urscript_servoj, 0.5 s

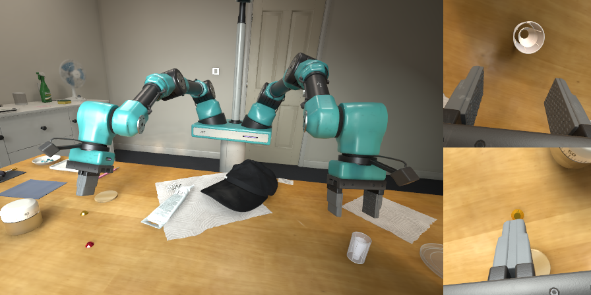R joints -4 80 33 -28 47 15, 937 -207 808, 40 0 -91, 0 -100 0, 0. L joints 9 66 46 -26 52 16, 860 423 833, 24 6 -97, 24 -97 0, 68. Camera 1306 229 1089, -93 -22 -31, -24 97 4
servoj([-0.0666, 1.3906, 0.5674, -0.4836, 0.8255, 0.2611]) # right
rq_move(255) # right
servoj([0.1533, 1.1573, 0.8061, -0.4569, 0.9117, 0.2781]) # left
rq_move(71) # left

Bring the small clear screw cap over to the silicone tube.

servoj([-0.0569, 1.4330, 0.5269, -0.5011, 0.7522, 0.2671]) # right
rq_move(176) # right
servoj([0.1560, 1.2097, 0.7132, -0.4686, 0.8678, 0.2696]) # left
rq_move(122) # left
